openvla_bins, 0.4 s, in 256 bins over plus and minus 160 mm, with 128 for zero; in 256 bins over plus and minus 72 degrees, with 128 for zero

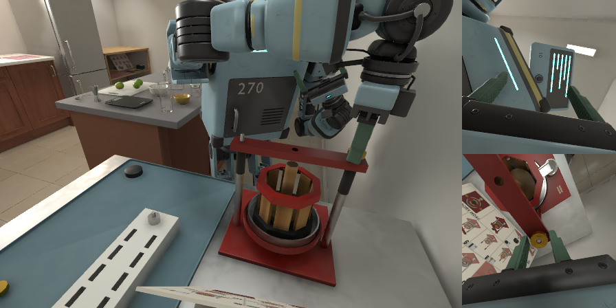R 225 -6 402, -4 86 50, 59 -39 71, 37. L 258 -275 696, -58 -69 -43, 77 -29 -57, 110. Base. Camera 1337, 3 -86 -50

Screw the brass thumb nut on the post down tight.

128 128 128 125 199 169 39 128 128 128 128 128 128 255 128 128 128
